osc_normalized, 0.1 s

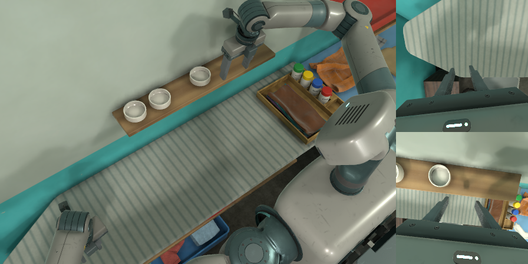R 592 -186 342, 18 -1 -98, -5 -100 0, 82. L 429 492 132, 10 1 -99, 11 -99 0, 45. Base. Camera -56 485 1312, 44 -36 -82, -61 -79 2

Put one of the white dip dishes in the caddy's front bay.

[0.059, 0.082, 0.012, -0.002, 0.002, 0.003, -0.29, 0.000, 0.000, 0.000, 0.000, 0.000, 0.000, 0.29, 0.000, 0.000, 0.000]
